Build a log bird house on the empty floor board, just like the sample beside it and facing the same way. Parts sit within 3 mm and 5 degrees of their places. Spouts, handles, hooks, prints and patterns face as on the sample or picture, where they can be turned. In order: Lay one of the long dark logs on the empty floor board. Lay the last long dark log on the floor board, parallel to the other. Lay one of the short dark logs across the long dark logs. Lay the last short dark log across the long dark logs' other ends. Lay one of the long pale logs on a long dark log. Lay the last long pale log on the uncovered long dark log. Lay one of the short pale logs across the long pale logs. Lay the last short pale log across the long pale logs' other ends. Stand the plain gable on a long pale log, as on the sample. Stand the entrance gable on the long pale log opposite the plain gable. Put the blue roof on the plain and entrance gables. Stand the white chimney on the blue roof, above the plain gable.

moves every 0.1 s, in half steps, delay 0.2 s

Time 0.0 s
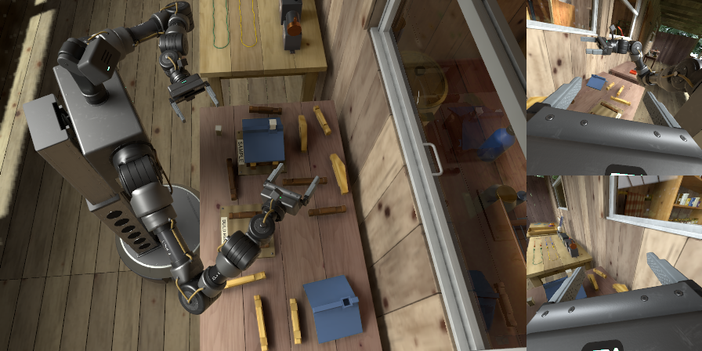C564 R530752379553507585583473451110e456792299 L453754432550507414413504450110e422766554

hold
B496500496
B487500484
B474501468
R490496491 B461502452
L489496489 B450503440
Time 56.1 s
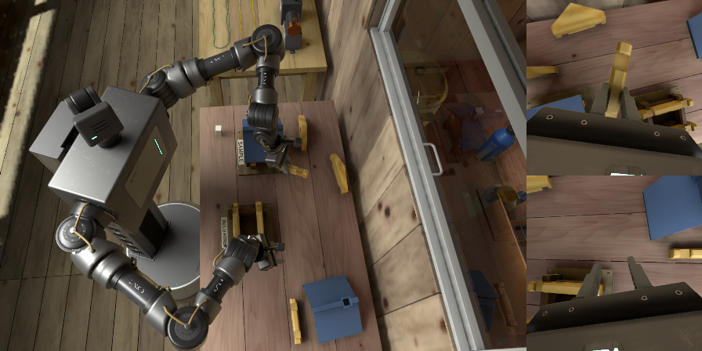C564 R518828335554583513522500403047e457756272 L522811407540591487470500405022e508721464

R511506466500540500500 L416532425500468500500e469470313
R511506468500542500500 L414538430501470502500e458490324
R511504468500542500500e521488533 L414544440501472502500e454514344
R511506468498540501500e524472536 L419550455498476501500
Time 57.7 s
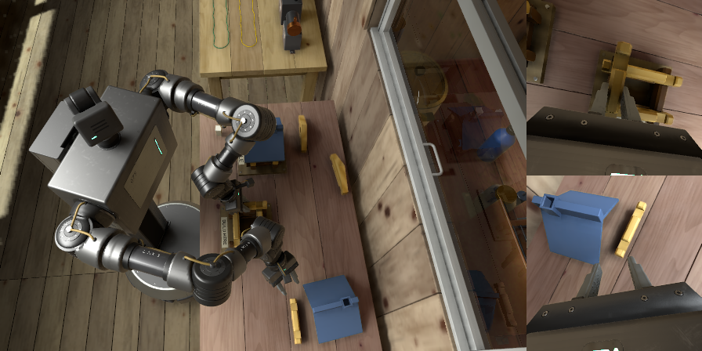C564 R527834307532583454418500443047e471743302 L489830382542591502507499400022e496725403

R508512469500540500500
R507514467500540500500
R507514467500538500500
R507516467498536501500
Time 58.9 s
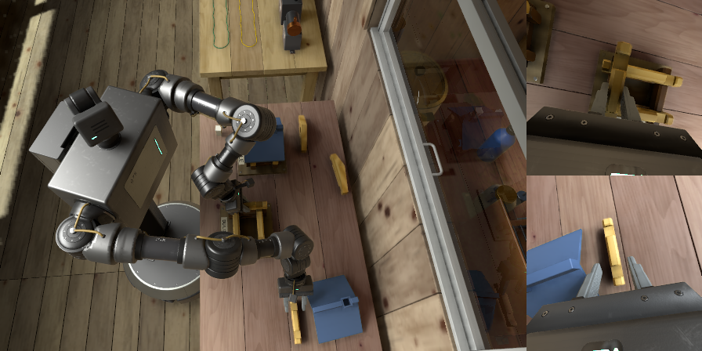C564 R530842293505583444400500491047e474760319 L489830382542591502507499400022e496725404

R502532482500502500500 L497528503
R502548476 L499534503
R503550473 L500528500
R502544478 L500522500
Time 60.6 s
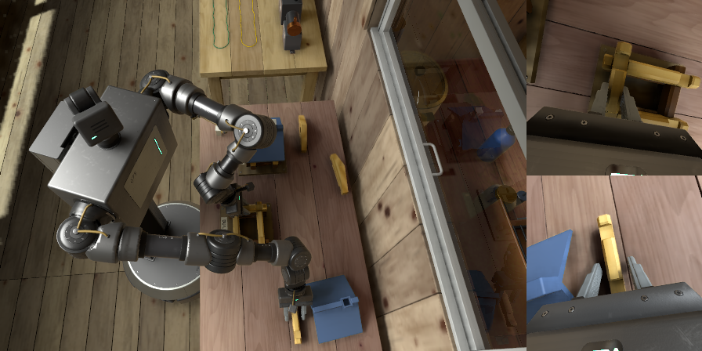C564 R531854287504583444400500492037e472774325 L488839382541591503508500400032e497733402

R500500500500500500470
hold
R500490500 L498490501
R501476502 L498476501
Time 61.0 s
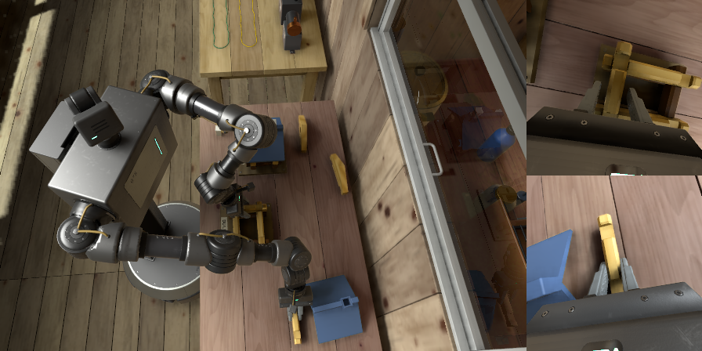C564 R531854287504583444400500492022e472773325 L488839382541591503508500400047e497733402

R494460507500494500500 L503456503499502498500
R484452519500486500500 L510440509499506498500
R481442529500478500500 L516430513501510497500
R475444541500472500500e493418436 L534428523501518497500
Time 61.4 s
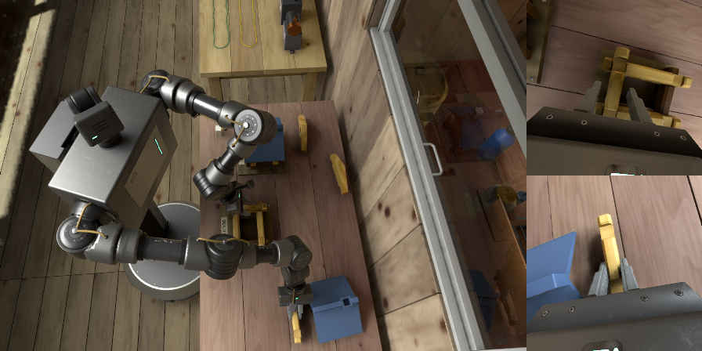C564 R530847288507583444401500487022e473763314 L489831383541591502506500400047e497726405

R470450550500466500500 L560432540500528496500
R463458556500460500500e490420461 L582444553498536494500
R460466560501458502500e490430474 L589462556498538494500
R460470558501460502500e491434488 L591476556498540494500
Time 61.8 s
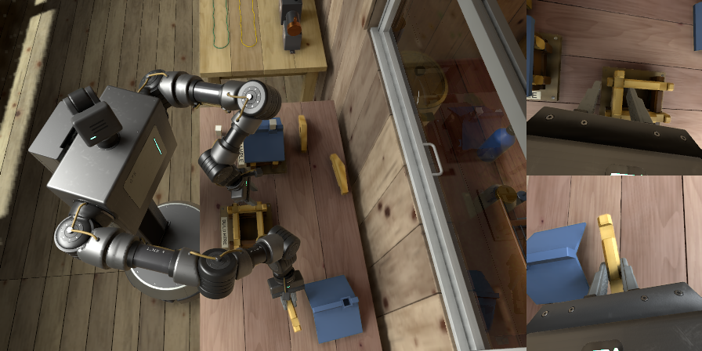C564 R524837298521582447407501464022e472747303 L500817390544590495488500401047e502715425

R462472557501460502500e492442496 L591484556499540492500
R462474557501460502500e492452496 L589492554497540493500
R460476558500458500500e493462498 L587498555497542493500
R460478560500458500500 L589502556497542493500
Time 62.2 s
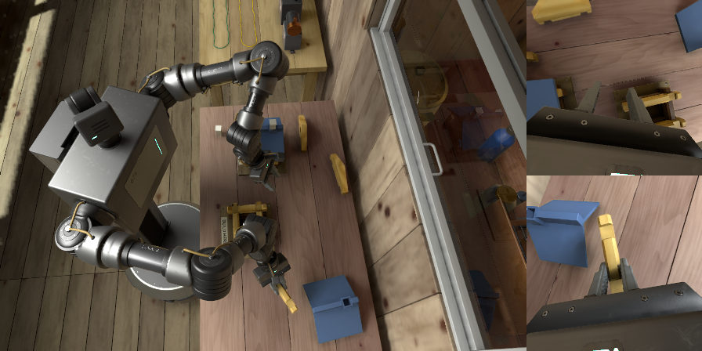C564 R515830311536583457423500436022e470735301 L521814402544587479458500409047e507719461

R460480560501460502500 L589506556495542493500e468554649
R460480560501460502500 L589510554495542493500
R460482558500458500500 L589512554495542493500
R460484560500458500500 L589516554493542494500
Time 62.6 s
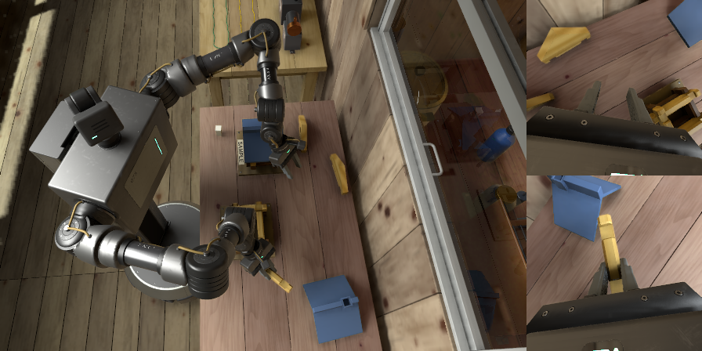C564 R508827322545583467442500419022e469729301 L537815413540585467437500423047e502730492

R460486560500460500500 L589518554493542494500
R460488560500460500500 L586520553494542496500
R459490560500458500500 L586522553494540496500
R458496558501458502500 L585526551494540496500
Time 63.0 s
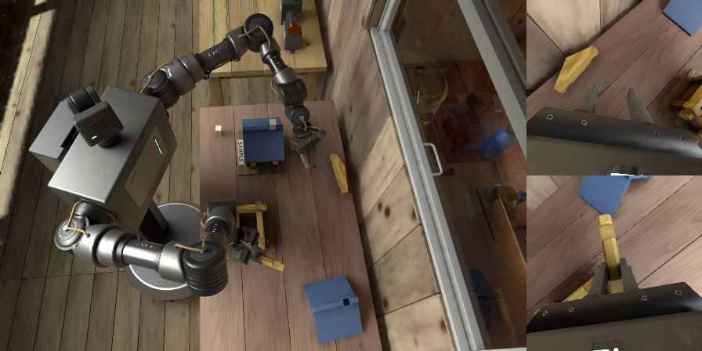C564 R500824334553583482468500405022e468726302 L555819424531582453417499444047e498738503

R458502558501460502500e503500514 L585530549494540496500
R461514555500462500500 L581532545492538496500
R467526549500466500500 L572534537493534498500
R477532534500476500500 L551532522497522497500
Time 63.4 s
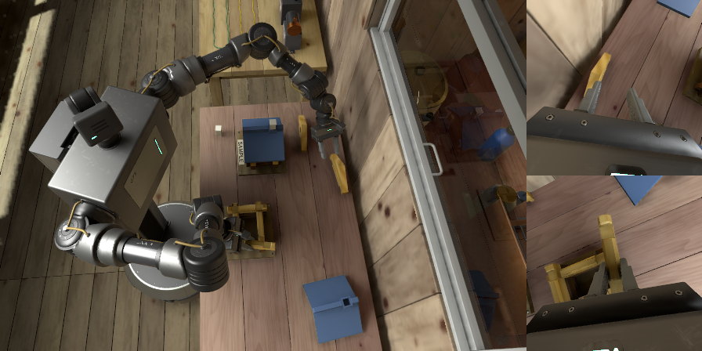C564 R491824346556583497496499400022e469726305 L572825434518579442405499470047e503745495

R487530516e509546496 L529526502499512498500
R495520504 L511516494
hold
R500502500500500500500
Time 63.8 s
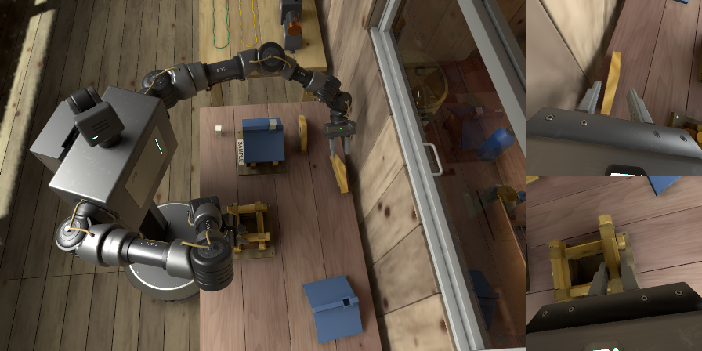C564 R488830351556583504507500400022e471734305 L580830436511578439402499481047e507751485

hold
hold
R501512497 L506526483
R501526497 L511552466499500498500
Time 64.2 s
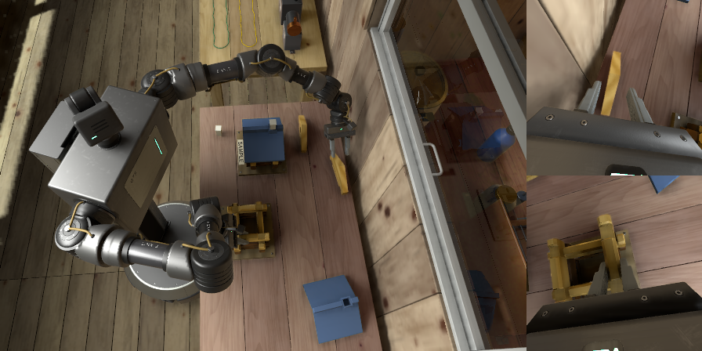C564 R488830351556583504507500400022e471735305 L580830436512578439402500481047e507751485

R501532497 L510568458
R499528498 L509558462
R498522501 L505542473
R498516501 L501524485
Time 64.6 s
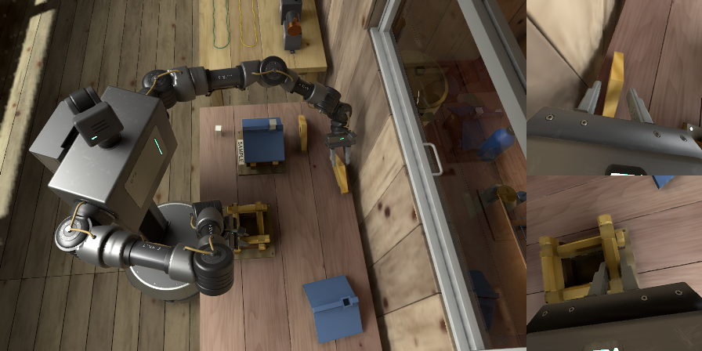C564 R488836351556583504507500400022e472740304 L582842429512578438402500481047e509761476

R498510501 L500512494
hold
R500502500
hold
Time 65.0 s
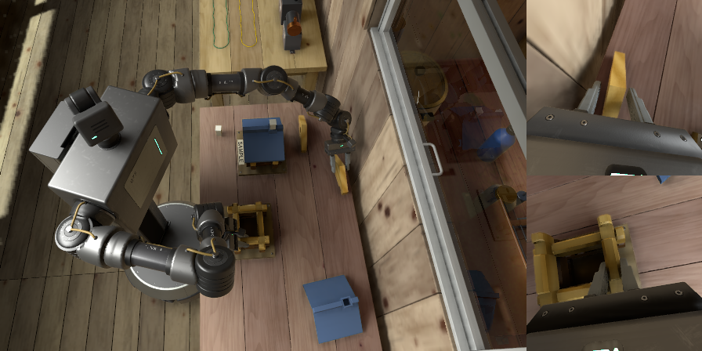C564 R488838351556583504507500400022e472743304 L582845427512578438402500481047e510764473

hold
R500502500501500502525 L500498500500498500460
L500500500500498500460
L500500500500500500460
L500500500498502501468
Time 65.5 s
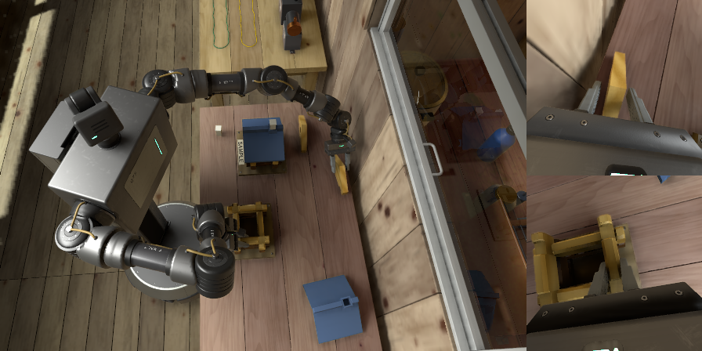C564 R488838351555583504507500400028e472743303 L582845427513578439402500480031e510764474

hold
L500500500500500500500
R499490498 L497492499
R497476499 L497478499
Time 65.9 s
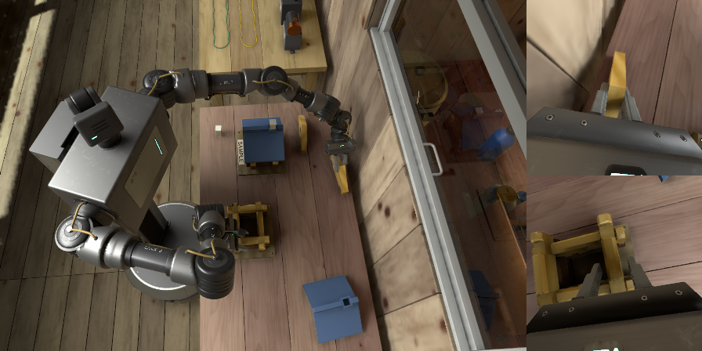C564 R488838351555583504507500400047e472743303 L582845427512578438402500480022e510764474

R499452496 L492454495
R498426490500498500500 L479430484
R517418472501498497500 L458420469500502500500
R542430452501496497500e455448408 L438426455
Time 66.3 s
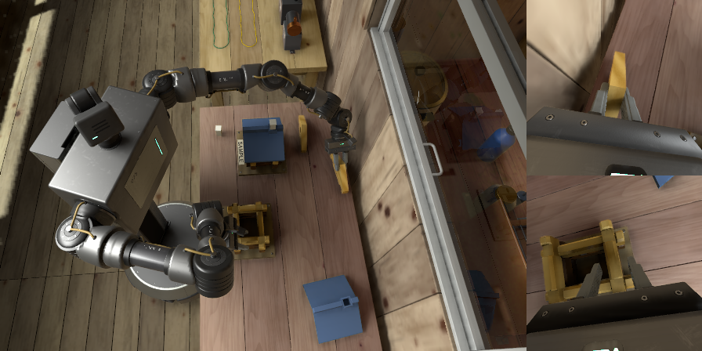C564 R488830350555583504507500400047e470735302 L580837426512578438402500480022e509757479

R565454435499494498500 L425442443500504500500
R580474428500494500500 L419452438e484450536
R586488427502494499500 L416462435498506501500e488460524
R586494427501494497500 L415468438e490472519
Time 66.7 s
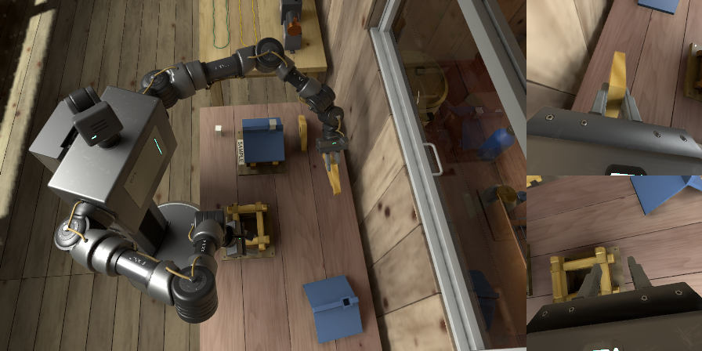C564 R500819338556583506511500401047e460729281 L566825415512578438402501482022e506745488

R584498428501494497500 L412472437499504503500
R587500429499494498500 L412472437500504500500
R587506429499494498500 L413478434500506500500
R587508429501494497500 L413480432
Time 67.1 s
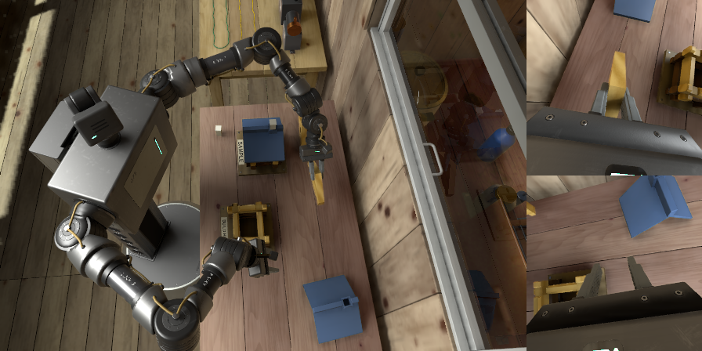C564 R517818324556582509515500401047e452735268 L549818402510578438401500484022e504740491

R587508429501494497500e495516491 L413482432499504503500
R587508429 L411484433501504502500
R587510431499494498500 L412486435500506500500e512484463
R586514434499494498500 L412486435e514484456
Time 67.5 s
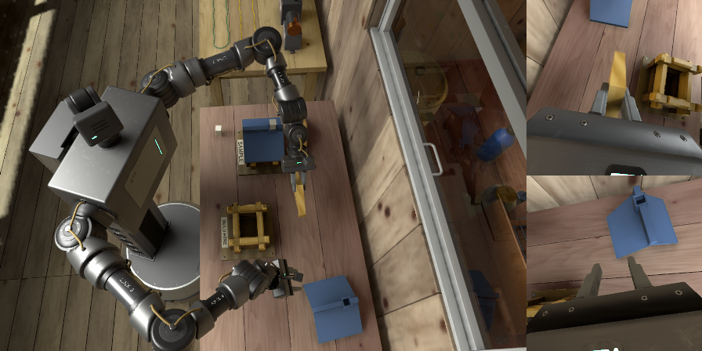C564 R535820309556582511519501402047e451738266 L531815389508578438401500487022e506738487

R584516439499494498500 L411490433500504500500e516486445
R575520449 L411494433501504502500e517490438
R558522466499498498500 L417498437499506503500e516494439
R537522486 L426506444
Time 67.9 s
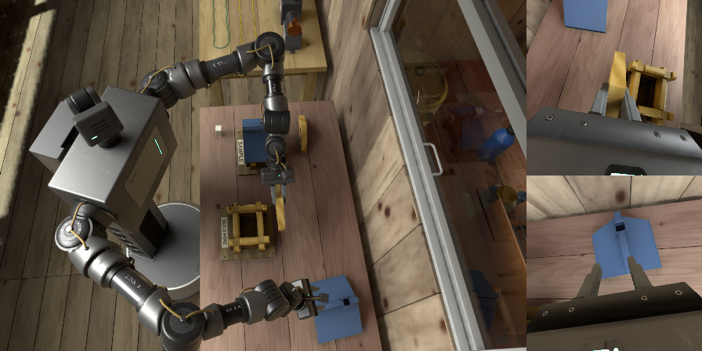C564 R552822296556581513522501403047e456744271 L513813375506578438400500490022e509735476

R519518499 L443514462
R508508504 L469518480500502500500
R501502502500500500500 L488516492
L497510499
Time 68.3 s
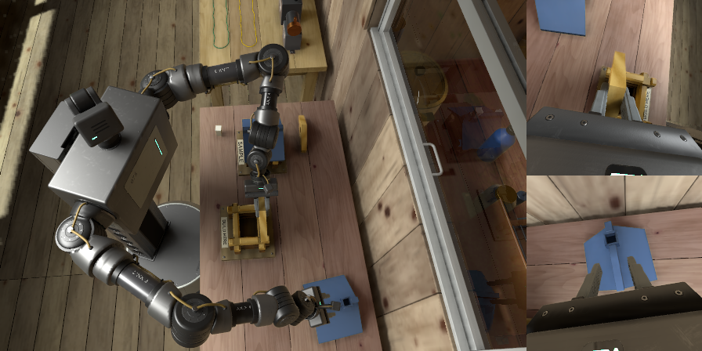C564 R557826294557581514523500403047e459748275 L501815367504578437400499492022e511736466

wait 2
L500498500
L500500500
L501512502501500497500
L499526503
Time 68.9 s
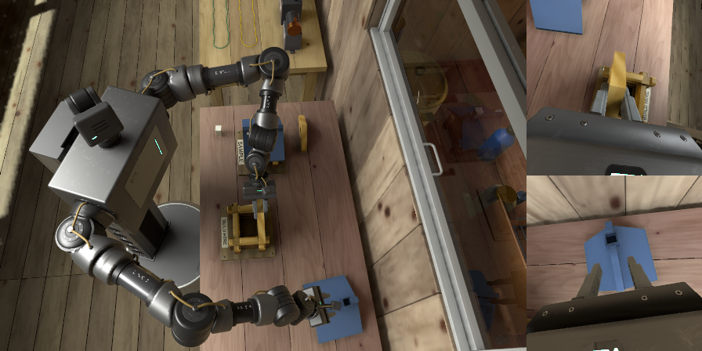C564 R557826294557581514523500403047e459748275 L501817366504578437400499493022e511737466

L499532503
L499530503
L499522503
L500516500
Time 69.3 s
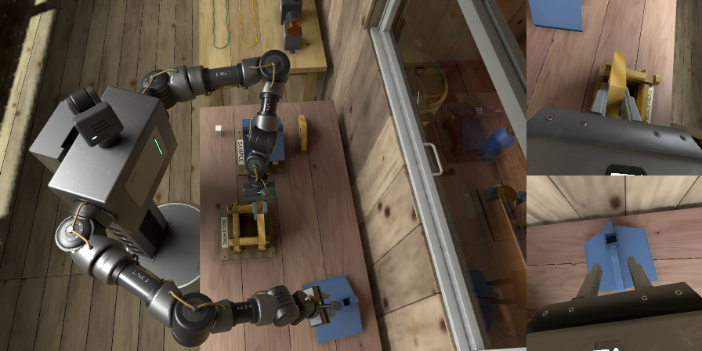C564 R557826294557581514523500403047e459748275 L501822367505578438400501493022e512742465

R500500500 L500510500
hold
L500502500
hold
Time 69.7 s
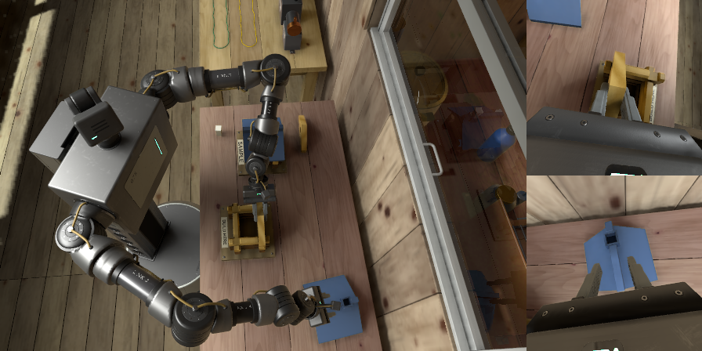C564 R557826294557581514523500403047e459748276 L501825367505578438400501493022e512744465

hold
L500500500500498500525
hold
hold
hold
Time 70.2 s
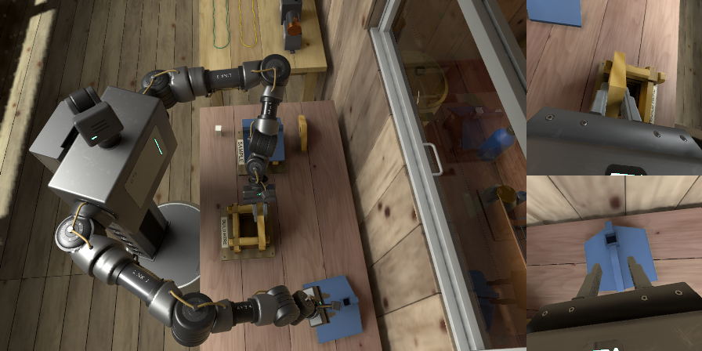C564 R557826294557581514523500403047e459748276 L501825367506578437400501492025e512744465

hold
hold
L498498501
L499486503
L500468506e496468508
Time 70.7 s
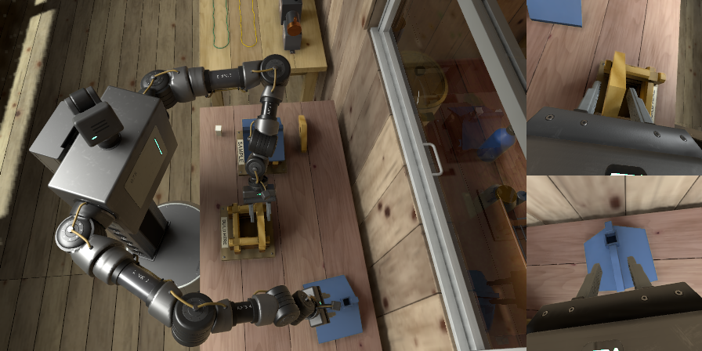C564 R557826294557581514523500403047e459748276 L501825367506578438400500492047e512744465

L502438516e491444521
L504416528e484430536
L510408545500502500500e475430558
L519414561
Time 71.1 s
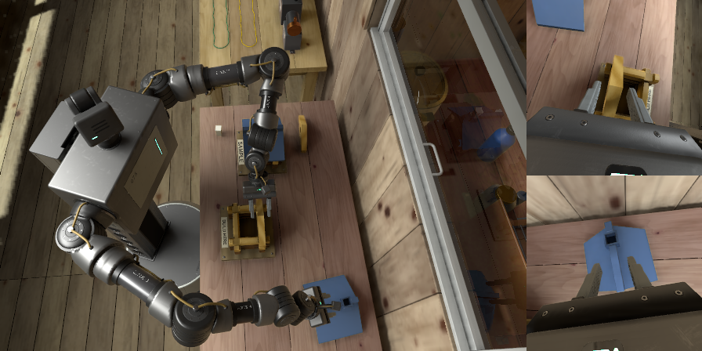C564 R557826294557581514523500403047e459748276 L501814370506578437400501492047e510734469

L524428576
L530440587
L535452594500502500500
L536460596e447490599
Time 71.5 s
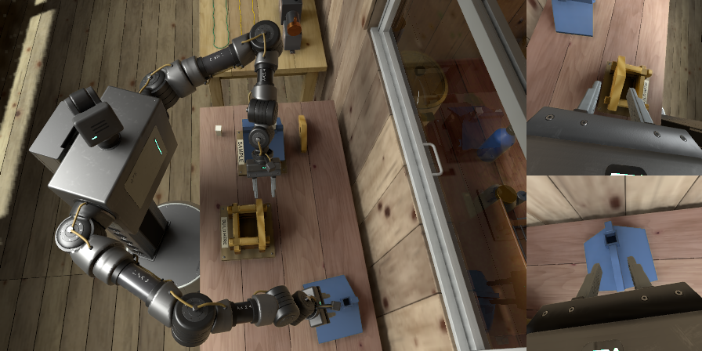C564 R557826294557581514523500403047e459748276 L506798385505578437400501492047e503725488

L537468599e444496591
L538474601e444504583
L539482603500502500500
L540488602
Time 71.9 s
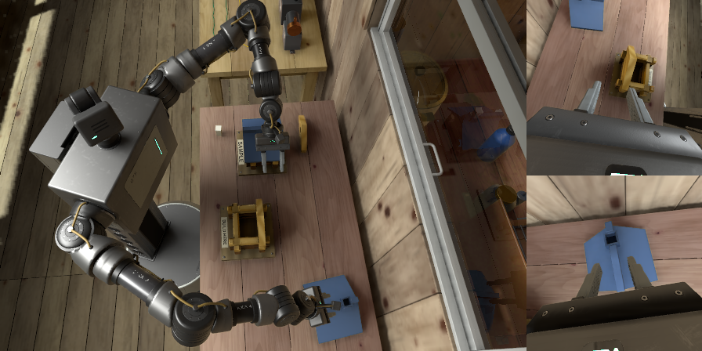C564 R557826294557581514523500403047e459748276 L514791407505578437400501493047e492725507

L540494602
L540498602503502501500
L539504603
L538508601e464514535
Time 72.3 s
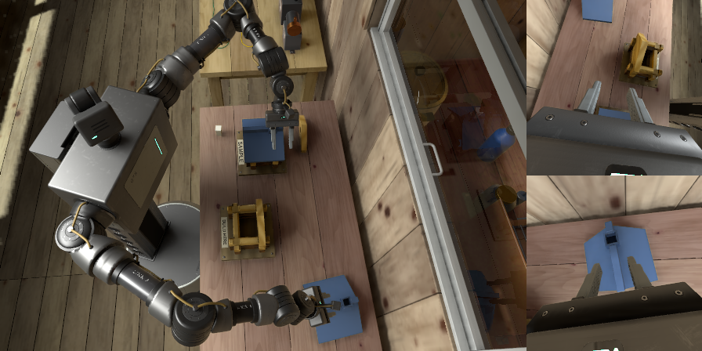C564 R557826294557581514523500403047e459748276 L522790426504577437400500495047e481730521

L540514602e468510529
L540520602500502500500
L540528600
L539534599
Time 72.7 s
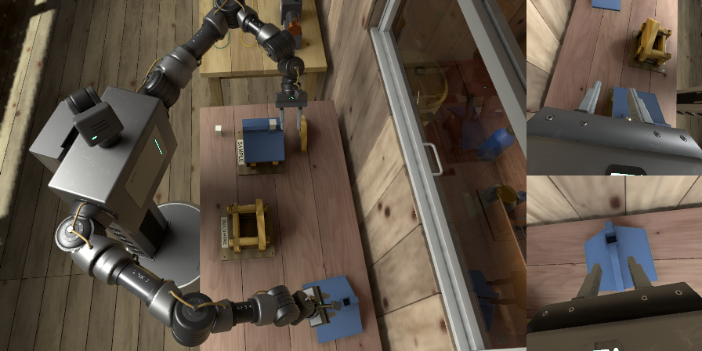C564 R557826294557581514523500403047e459748276 L530792447503577437400500496047e475733527

L539542594
L536550591502502499500
L534560585e516524492
L532570580e521528488
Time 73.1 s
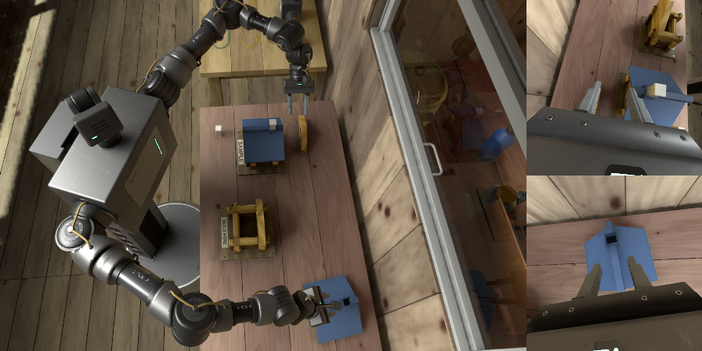C564 R557826294557581514523500403047e459748276 L538800467502577437400500497047e474736528

L530582568e526532484
L525588557
L518588536
L511580519502500499500
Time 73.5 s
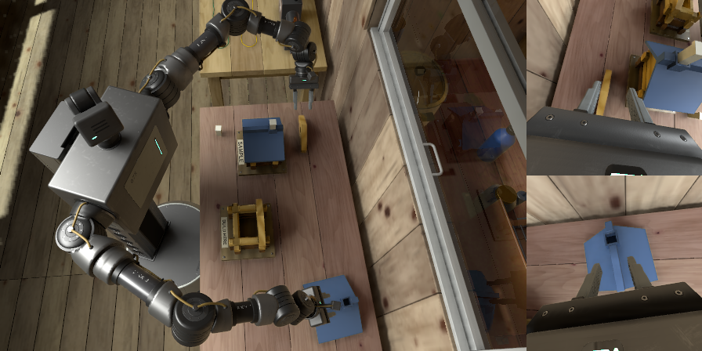C564 R557826294557581514523500403047e459748276 L544816481502577437400500497047e479742525

L506558504
L503536497
L500516496
L499504496500500500500
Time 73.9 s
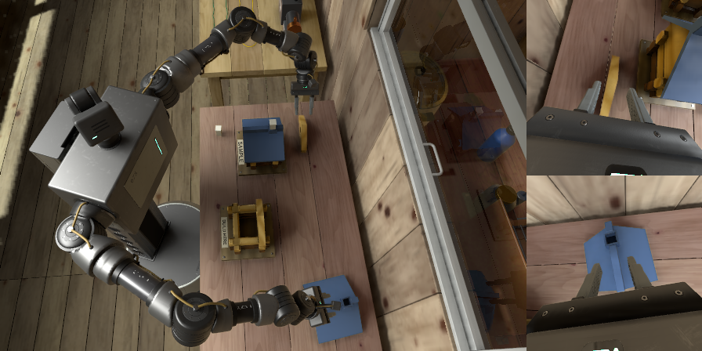C564 R557826294557581514523500403047e459748276 L546829483502578437400500497047e483748522

hold
hold
hold
L504528482
L508558463500502500500
